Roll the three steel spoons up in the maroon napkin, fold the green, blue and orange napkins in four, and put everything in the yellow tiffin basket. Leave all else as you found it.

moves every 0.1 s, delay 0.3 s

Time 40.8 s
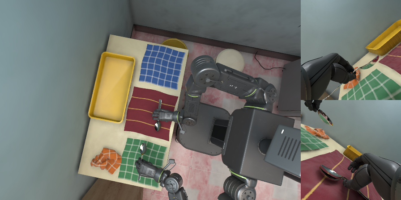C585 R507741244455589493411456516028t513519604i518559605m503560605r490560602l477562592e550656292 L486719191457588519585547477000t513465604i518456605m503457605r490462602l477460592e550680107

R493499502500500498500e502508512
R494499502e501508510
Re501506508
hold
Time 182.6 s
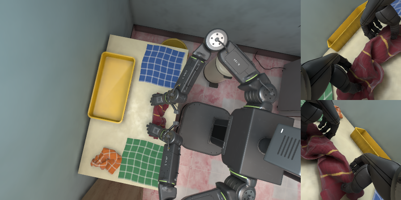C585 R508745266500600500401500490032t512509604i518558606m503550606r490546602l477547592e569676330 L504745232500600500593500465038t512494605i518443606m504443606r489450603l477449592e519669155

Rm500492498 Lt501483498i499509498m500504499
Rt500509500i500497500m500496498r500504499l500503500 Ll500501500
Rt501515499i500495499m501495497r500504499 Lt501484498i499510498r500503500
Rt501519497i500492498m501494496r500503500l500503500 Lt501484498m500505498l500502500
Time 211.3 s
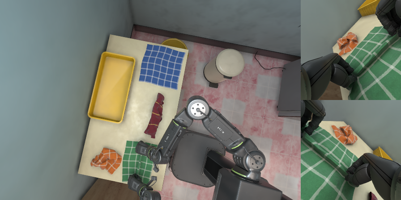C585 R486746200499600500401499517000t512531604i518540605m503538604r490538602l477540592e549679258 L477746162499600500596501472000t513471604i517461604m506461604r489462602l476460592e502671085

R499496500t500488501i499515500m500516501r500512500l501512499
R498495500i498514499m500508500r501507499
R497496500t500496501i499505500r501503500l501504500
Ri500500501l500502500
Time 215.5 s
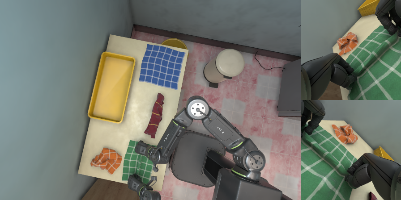C585 R486746201500600500401500517000t513529604i518540605m503539605r489538603l477540592e549679258 L477746162499600500596501472000t513471604i517461604m506461604r489462602l476460592e502671085

R505472499500500498500m500491495 L505472499499500497500
R506473498500500497500 L506473499499500496500
R508474498499500496500 L508474498499500496500
R510474498499500496500 L510474497498500495500
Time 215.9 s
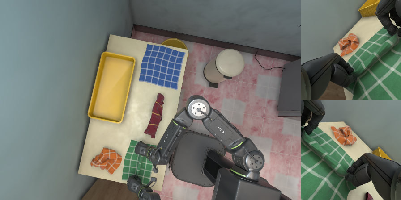C585 R486742200502600499401502517000t513531604i518541605m505539605r489538603l477540592e549676258 L477742161501600500596499473000t513471604i517461604m506461604r489462602l476460592e503668085

R512475497499500495500e504482500 L512475497498500495500
R514475496499500495500e504475497 L513476496498500495500
R515477496499500494500e505474497 L515477496499500495500
R517479496499500495500e506475497 L517479495499500495500
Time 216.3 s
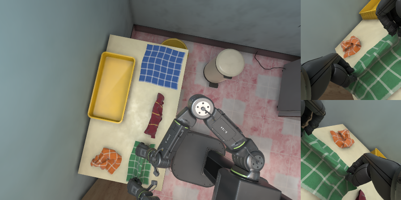C585 R488733200505600499402506517000t513531604i518541605m502539605r489538603l477540592e551671259 L479733161506600499596494473000t513471604i517461604m506461604r489462602l476460592e504663083

R519481496499500495500e507476497 L519481495498500495500
R521483495500500495500e507477498 L521483495498500495500e506485497
R523486495500500495500e507479498 L523486494498500495500e508480499
R523489494499500495500e507480497 L523489494499500495500e509479499
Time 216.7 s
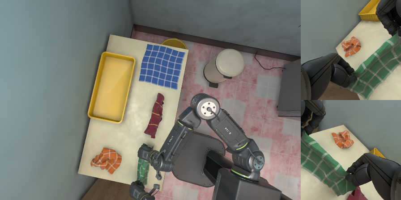C585 R493726199511599498402511517000t513531604i518541605m502539605r489538603l477540592e552663258 L484726160511599497596489473000t513471604i517461604m506461604r489462602l476460592e506659081

R522491495499500496500e508481497 L522491494499500496500
R519493495499500496500 L519493495499500497500
R515494496 L515495496499500497500
R511496497 L510497497
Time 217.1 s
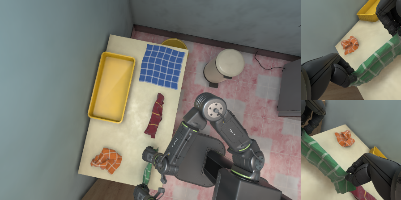C585 R500721197516599497403516517000t513532604i518541605m502539605r489538603l477540592e555656258 L491721158516599495595483473000t513471604i517461604m506461604r489462602l476460592e509653080

R506498499500500499500 L506498498
hold
hold
hold
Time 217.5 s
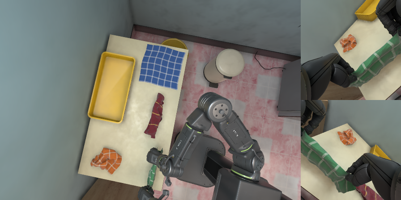C585 R505719196519598496403520517000t513532604i518541605m502539605r489538603l477540592e557652257 L496719157520598495594480473000t513471604i517461604m506461604r489462602l476460592e510650079

hold
hold
hold
hold
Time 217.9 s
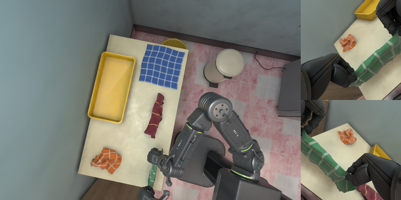C585 R506719196520598496404520517000t513532604i518541605m502539605r489538603l477540592e557652257 L497719156520598495594479473000t513471604i517461604m506461604r489462602l476460592e510650079

hold
hold
hold
hold
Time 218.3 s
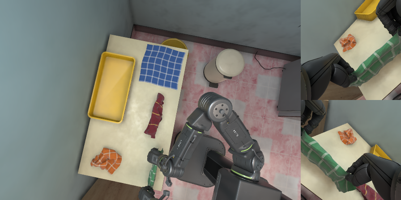C585 R506719196520598496404520517000t513532604i518541605m502539605r489538603l477540592e557652257 L497719156520598494594479473000t513471604i517461604m506461604r489462602l476460592e510650079

R500503500500500499500 L500503500
R498506501 L498506501500500499500
R495511501500500498500 L495511501499500498500
R493514502500500497500 L493514502499500497500
R491516503499500497500 L491516502499500497500
R490516503499500496500 L489516503499500497500
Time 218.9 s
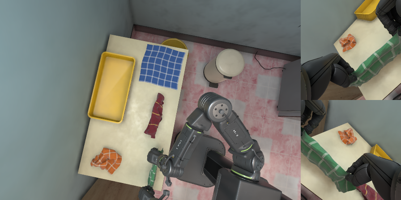C585 R506720196521598496404521517000t513532604i518541605m502539605r489538603l477540592e557653257 L497720157520598494594479473000t513471604i517461604m506461604r489462602l476460592e510651079

R488516504499500496500 L488516503499500496500
R487515504499500496500 L487515503499500495500
R486514504499500495500 L487514503499500495500
R486513503499500495500 L486513504499500495500
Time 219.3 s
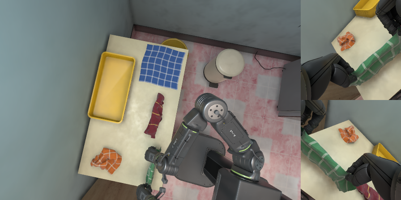C585 R503725197524597496405525517000t513532604i518541605m502539605r489538603l477540592e554656257 L494724157524597493593475474000t513471604i517461604m506461604r489462602l476460592e508654081

R486513504499500495500 L486513504499500495500
R486512504499500495500 L485512504498500495500
R485512504499500495500e489508492 L485512504498500496500e495508512
R485512504500500495500 L485512504498500496500e495508512
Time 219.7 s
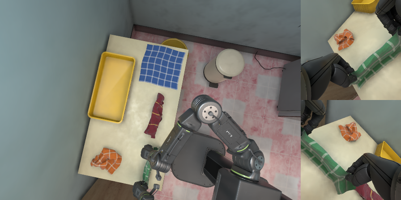C585 R498729198530595495406530516000t513532604i518541605m502539605r489538603l477540592e551659255 L489729158529595492592470474000t513471604i517461604m506461604r489462602l476460592e506657083

R485512504500500496500 L485512504499500496500e495509512
R485512504499500496500 L485512504499500496500
R484511504499500496500 L484512504499500495500
R484511505499500496500 L484512504499500495500
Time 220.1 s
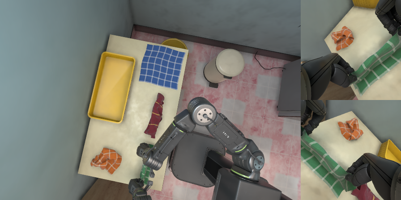C585 R493733199536593494408536516000t513532604i518541605m502539605r489538603l477540592e548662253 L484733160535593490590464475000t513471604i517461604m506461604r489462602l476460592e504660087

R484511504499500496500 L484511504499500495500
R484512504499500496500 L484511503499500496500
R484511504499500495500 L484511504499500496500
R485511505500500495500 L484510504499500496500
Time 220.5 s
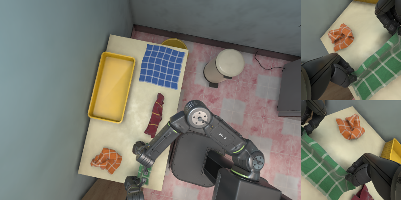C585 R488737200540591493410541516000t513532604i518541605m502539605r489538603l477540592e544665250 L479737161540591489588458475000t513471604i517461604m506461604r489462602l476460592e503664091

R486509504500500496500 L486509504499500496500
R488508504500500497500 L488508503499500497500
R490506503499500498500 L491506502499500498500
R493505502 L493504502
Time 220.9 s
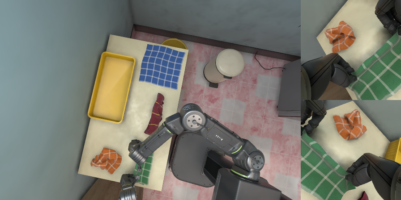C585 R483741202546589492413546515000t513532604i518541605m502539605r489538603l477540592e541670247 L474741163545589488585454476000t513471604i517461604m506461604r489462602l476460592e501668094

R496502501500500499500 L496502501500500499500
hold
hold
hold
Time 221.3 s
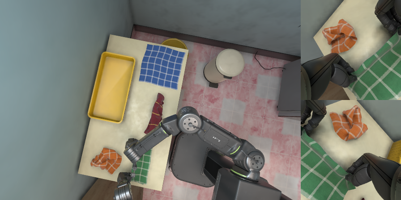C585 R479744203549587491414549515000t513532604i518541605m502539605r489538603l477540592e539673244 L470743164548587486584451476000t513471604i517461604m506461604r489462602l476460592e500671098

R502499500r500501500 Lt503473488
Rt502518492i498489495m501498498r500506500l499504501 L502498499t502481492i499508495m498501498r500495501l499496501
R503498500t500502499i499505500m500510500r499513501l498513501 L503498499t500496498i500491501m498491500r499486501l499489501
R504497499t500490501i500514501m500515501r500518500l500518500 L504497499t500508501i500483501m498483501r500484500l500481500
R504496499t500486501i500516499m501517500r500512500 L504497499t500512502i500485501m499485501r500486499l501485499
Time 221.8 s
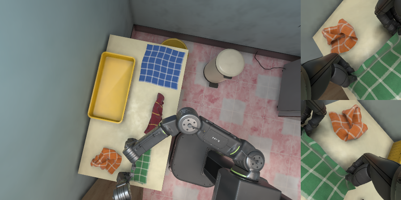C585 R478744203549587492415550515000t513532604i518541605m502539605r489538603l477540592e538673244 L469744164548587487583450476000t513471604i517461604m506461604r489462602l476460592e500672098

R504496499i500514499r501507499l501506499 L504496499t500512502i500487500m499488501r501491499l501493499
R504496499t500494500i500506499r501505500l501504499 L504496499t500505500i500495499r501495500l501496499
R504496499t500499500i500501500 L504496499i500498500m500498500
R504496499r500502500 L504496499r500499500
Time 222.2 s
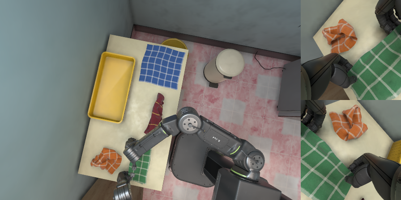C585 R479743203549587492415550515015t513525604i518553606m503553606r489554603l476557592e539673244 L470743164548587487583450476015t513475604i518446606m504447605r489446602l476443592e500671098

hold
R503497499 L503497499
hold
hold
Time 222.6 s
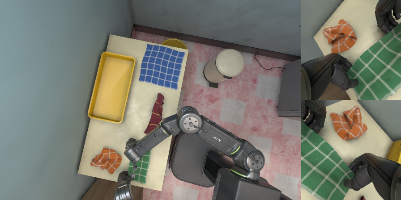C585 R480742203549587492415550515026t512520604i517559605m503559605r490559602l477560591e539672245 L471742163548587487583450476025t513480604i518441605m504441605r490441602l477440591e500671097

hold
hold
R498499501 L498499501
R494498502 L494498502
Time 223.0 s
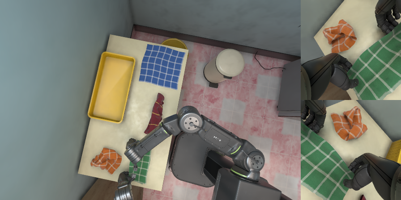C585 R480742202549587492415550515026t512520604i517558605m503559605r490559602l477561591e539672245 L472742163548587487583450476025t513480604i518441606m504442605r489441602l477439591e501670097

R489497503e494501491 L489497503
R485495504 L485495504
R484493504 L483493504
R484490504 L484490504e500498514
R487487504500500501500 L487487503500500501500e501496510
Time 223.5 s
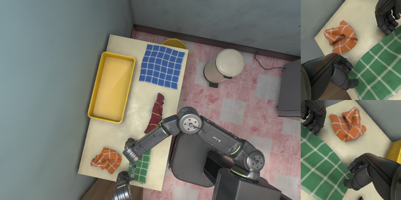C585 R478741203549587491415550515026t512520604i517558605m503559605r490559602l477561591e539672244 L469741164548587487583450476025t513480604i518441606m504442605r489441602l477439591e500671098

R490483503500500503500 L490483503500500503500
R494481502501500505500 L494481502501500505500
R496479501501500507500 L496479501502500507500
R499481500502500508500 L499480500502500508500
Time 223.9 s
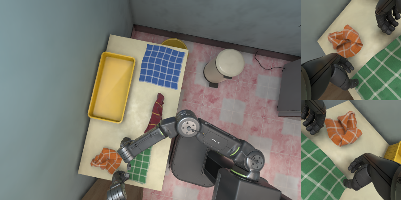C585 R473738205549587491415550515026t512520604i517558605m503559605r490559602l477561591e537672241 L464738165548587487583450476025t513480604i518441606m504442605r489441602l477439591e500670101

R500482500501500508500 L500483500502500508500
R501486500501500507500 L501486500502500507500
R501489500501500506500 L501490500502500505500
L501493500501500503500
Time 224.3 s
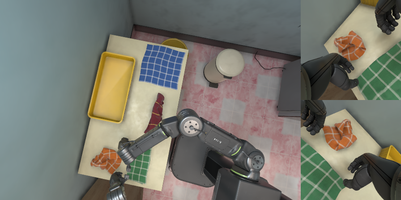C585 R471733205543590492412544515026t512520604i517558605m503559605r490559602l477561591e538669242 L462733166543590488586456476025t513480604i518441606m504442605r489441602l477439591e501667100

R501497500
hold
hold
R501499500
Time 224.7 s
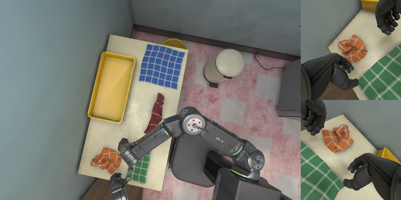C585 R471729205537593494409537516026t512520604i517558605m503559605r490559602l477561591e540666244 L462729166536593490589462475025t513480604i518441606m504442605r489441602l477439591e502664098

hold
R501499499500498501500t500494500i500506500m500506500r500506500l500506500 L503499499500502501500t500506500i500494500m500494500r500494500l500494500
R501498499500494502500t500488500i500512500m500512500r500511500l500512500 L505499499501506502500t500512500i500489500m500488500r500489500l500490500
R501498498500489504500t500486500i500514500m500514500r500514500l500514500 L509498499502511504500t500514500i500486500m500486500r500486500l500487500
R502497497501484505500e504499505 L512497499502515505500
R502496496500481507500 L515496500503519506500
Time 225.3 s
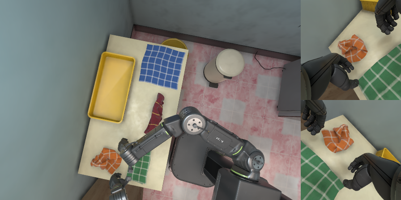C585 R471729205536593494408537515032t512517604i517562605m503562605r490562602l477564592e540666244 L462729166536593489589463474032t513483604i518438606m504438605r489438602l477436592e502664098

R502496496500479507500m500501500 L516496499503520506500e503496484
R502496496499478507500 L517496500504521507500l500499500e503497484
R502497496499478507500 L517497500504521506500e503498484
R502498495499478507500 L517498501504522506500
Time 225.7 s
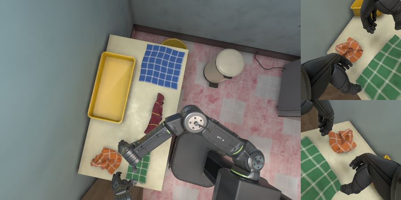C585 R471728204531595500405531499055t512506604i517573605m503574605r490574602l477576591e541665246 L465728165528595486585468458055t513494604i518426606m504427605r489426602l477425591e502663094

R503498494498478507500 L517498502504522505500
R503499492498478507500 L517499503505522505500
R503499491497478506500 L517500504505521504500
R503500490497478506500 L518500505505521503500
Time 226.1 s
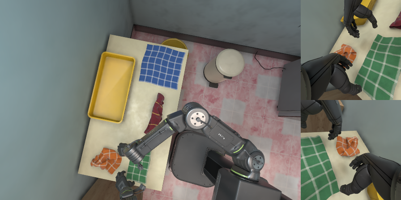C585 R471728203524597506406525478056t512505604i517573605m503574605r490574602l477576591e543667249 L470728166519597485576475440056t513495604i518426606m504426605r489426602l477424591e503662088

R503501489497478505500e501508503 L518501506505522503500
R504502488497478505500e498511501 L518501507505522502500
R504502487497478504500e498511500 L517502508505522502500
R504503486497478504500 L518503509504522502500
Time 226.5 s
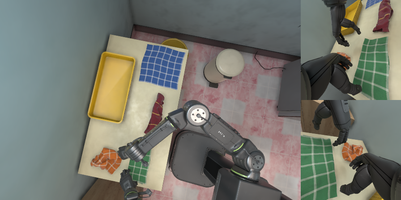C585 R471728200515599508414517452056t512505604i517574605m503574605r490574602l477576591e545670252 L475728167510599486558483420056t513495604i518426606m504426605r489426602l477424591e504664084

R504503485497478503500 L518503510504522502500
R504503484496478503500 L518503511505522501500
R504503484496477503500 L518504511505522501500e497512503
R504504484496477503500 L518504511505522501500e497512504
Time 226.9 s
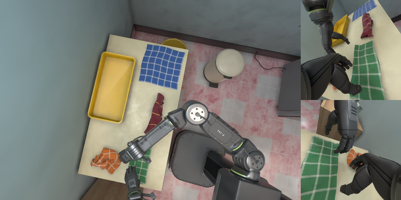C585 R472728197508599508426512434056t512505604i517574605m503574605r490574602l477576591e545673253 L480728170505599489539488409056t513495604i518426606m504426605r489426602l477424591e504667081

R504505484496477503500 L518505511505522500500e497513504
R504506484496478502500 L518506511505522500500
R504507483496478502500 L518507511505522500500
R504512485496479501500 L516512510504520500500
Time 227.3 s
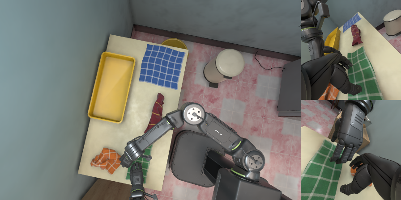C585 R472730192504600505445506417056t512505604i517574605m503574605r490574602l477576591e543678251 L485730173501600494516494401056t513495604i518426606m504426605r489426602l477424591e503671082

R503518486496481501500 L514518509503518500500
R503523490497486501500 L511524507502513499500
R502526494 L507526504
R502524498e499512496 L503524502
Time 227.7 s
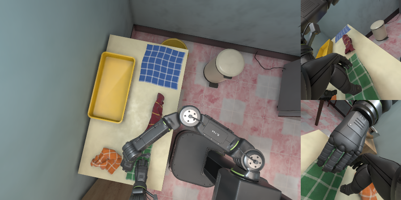C585 R473733186500600501470501404056t512505604i517574605m503574605r490574602l477576591e541683248 L491733178500600499489499401056t513495604i518426606m504426605r489426602l477424591e502676083

R501520500 L502519500
R502514500 L501513500
R501507500
L501503500
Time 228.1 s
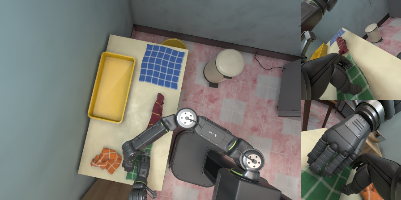C585 R474741184500600499480499402056t512505604i517574605m503574605r490574602l477576591e539690246 L493741179500600501480501402056t513495604i518426606m504426605r489426602l477424591e501682085

hold
hold
hold
R501502500 L501502500
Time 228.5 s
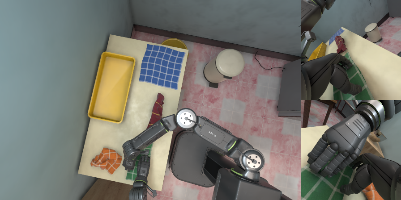C585 R474744184500600499479499402056t512505604i517574605m503574605r490574602l477576591e539691245 L493744179500600501480501402056t513495604i518426606m504426605r489426602l477424591e501684086

R501505500 L501505500
R501508500 L501508500
R501508499 L501508499
R501506499 L501506499
hold
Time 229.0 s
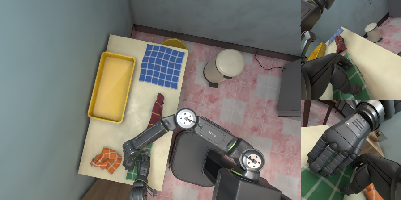C585 R474745184500600499479499402056t512505604i517574605m503574605r490574602l477576591e539691245 L493745179500600501480501402056t513495604i518426606m504426605r489426602l477424591e501684086

hold
hold
Rt501507500i500494500m500495500r500495500l500494500 Lt500493500i500505499m500506500r500506500l500506500
Rm500490500r500489500l500489500 Li500510499m500511500r500511500l500511500
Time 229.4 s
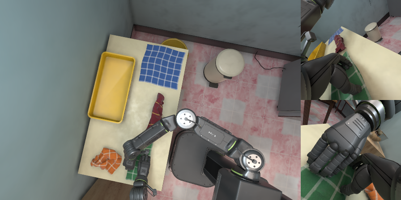C585 R474746184499600499479499402056t512504604i517574605m503573605r490574602l477576591e539692245 L493746179500600501480501402056t513495604i518426606m504426605r489426602l477424591e501686086

Ri500494500m500493500l500494500 Li500511500r500505500l500507500
Rt500506500i500495500m500495500r500495500l500496500 Lt500494500i500505500m500505500r500505500l500504500
Rt500506500i500495500m500496500r500498500 Li500503500m500503500
Rm500497500 Lt500495500i500502500
Rt500505500 Lt500495500
